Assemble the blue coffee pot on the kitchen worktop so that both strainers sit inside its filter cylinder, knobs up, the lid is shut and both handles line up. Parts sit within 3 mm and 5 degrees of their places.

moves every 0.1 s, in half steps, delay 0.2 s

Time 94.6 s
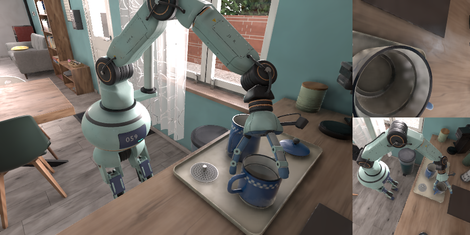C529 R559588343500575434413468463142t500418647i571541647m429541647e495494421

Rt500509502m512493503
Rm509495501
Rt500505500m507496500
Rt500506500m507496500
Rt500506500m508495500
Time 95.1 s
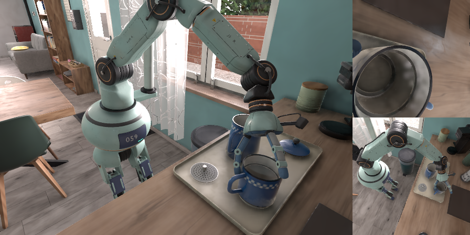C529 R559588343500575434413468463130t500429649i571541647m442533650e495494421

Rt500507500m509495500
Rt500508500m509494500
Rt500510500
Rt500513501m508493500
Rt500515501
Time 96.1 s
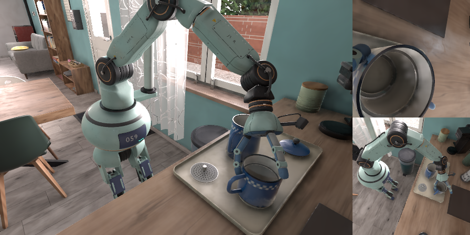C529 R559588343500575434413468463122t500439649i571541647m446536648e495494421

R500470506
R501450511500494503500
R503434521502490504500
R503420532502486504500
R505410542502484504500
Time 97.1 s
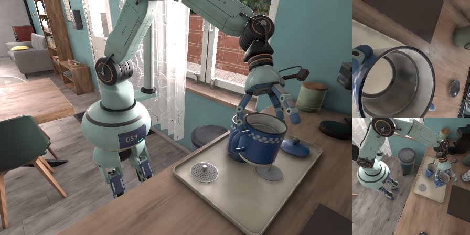C529 R561560356508576435423464448122t500441649i571541647m445537648e484479433

R516466594499482504500
R517480595499484504500
R517490590499484504500
R513502567497486503500
R508508545497490503500
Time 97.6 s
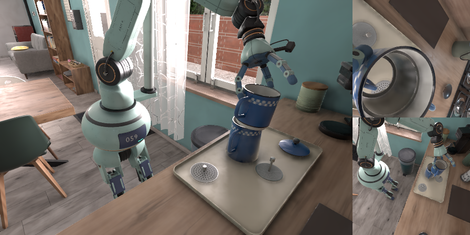C529 R565548380516576437435460436122t500441649i571541647m445537648e476472443

R503510524499494501500
R502506513
hold
R499498501501500501500
hold
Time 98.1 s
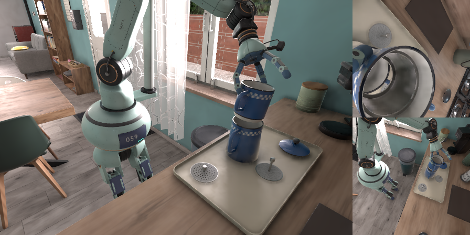C529 R567550392520575436441457432122t500441649i571541647m445537648e475471447

R500498500
R501502501
R503510505500496503500
R506518508499494504500
R506520505
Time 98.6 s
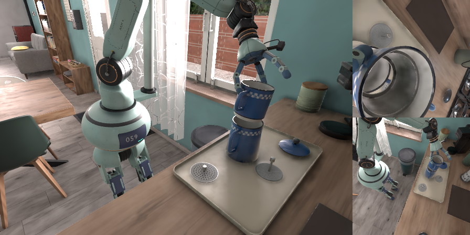C529 R567550392519575437441458431122t500441649i571541647m445537648e475471447

R504516504
R504510501
R504510501
R503510500
R500508500503500497500
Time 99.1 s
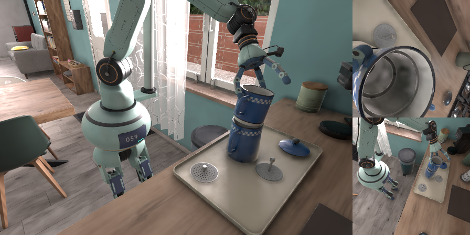C529 R569554393520575437444456430122t500441649i571541647m445537648e478472447

R493508499504500493500
R486508498505500488500
R481508497506500487500
R484508497505500488500
R490506499504500493500
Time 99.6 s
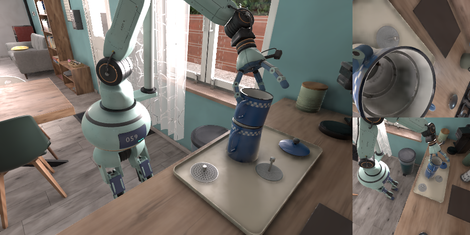C529 R568557393524575439441461429122t500441649i571541647m445537648e476472446

R497502500
hold
hold
Rt500509500m509491501
R500500500500500500500t500503500m503497501
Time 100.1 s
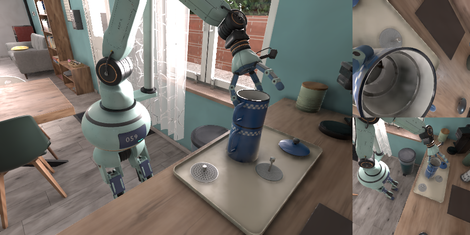C529 R566558392528576441439467428122t500442649i571541647m444538648e473470446

Rt500499500m499500500
Rt500497500m497501500
R499496501t500495501m496502501
R500488503t500484500m487504500
R498470506t500483499m488502499
R495454509t500485497m492500499
R494448513
R495452512t500496499
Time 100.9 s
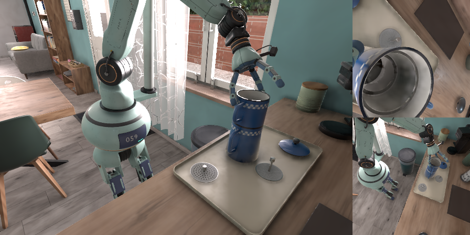C529 R566555393528576441439467428141t500427649i571541647m432543647e471469447

R498468506t500498499
R499486501
R500498500m499500500
hold
R500500500
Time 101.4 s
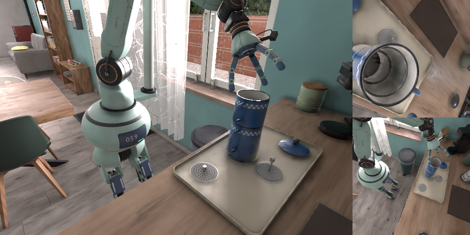C529 R564545395528576441439467428142t500419647i571541647m430541647e466467449

hold
Rm501499500
Rt500516507i493496504m508495504
Rt500549511i476489509m521487508
Rt500580502i455478510m540476510
Rt500594480i455478506m547472505
Ri461481501
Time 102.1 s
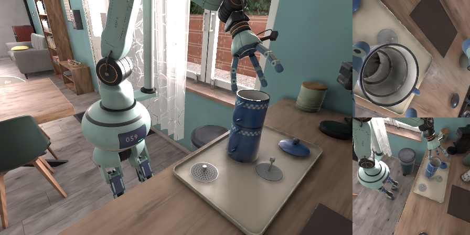C529 R564545395528576441439467428110t500448656i559535652m441534652e466467449

Rt500534482m520488499
Rm509494499
Rt500507494m505497499
R503500497i499499499
R515502484504502504500
